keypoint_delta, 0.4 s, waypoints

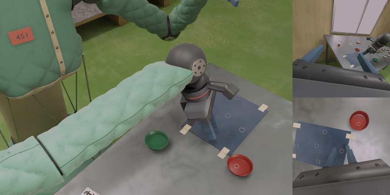R 159 648 550, 37 92 -11, -29 0 -96, 28. L 306 478 902, 33 11 -94, -94 2 -33, 110. Camera 1501, -1 70 72, 100 1 0

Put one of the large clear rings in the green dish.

R500506500500500501500500501 L500500500500500500500500500
